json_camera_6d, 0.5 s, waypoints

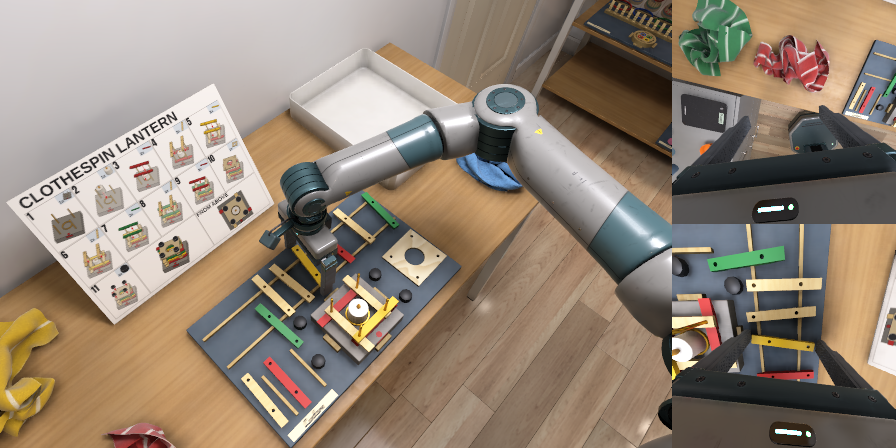R -58 85 979, -4 55 84, -59 -69 42, 122. L -287 367 461, -3 56 83, 37 -77 53, 128. Base. Camera 898, 3 -56 -83
{"right": {"position": [-0.058, 0.085, 0.979], "rotation": [-0.810, 0.474, -0.346, -0.586, -0.691, 0.423], "gripper": 0.122}, "left": {"position": [-0.287, 0.367, 0.461], "rotation": [-0.929, -0.319, 0.185, 0.368, -0.767, 0.526], "gripper": 0.128}, "base": [0.000, 0.000, 0.000]}

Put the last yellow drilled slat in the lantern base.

{"right": {"position": [-0.057, 0.077, 0.965], "rotation": [-0.822, 0.460, -0.336, -0.568, -0.700, 0.433], "gripper": 0.104}, "left": {"position": [-0.287, 0.367, 0.461], "rotation": [-0.929, -0.319, 0.186, 0.368, -0.768, 0.525], "gripper": 0.128}, "base": [0.000, 0.000, 0.000]}
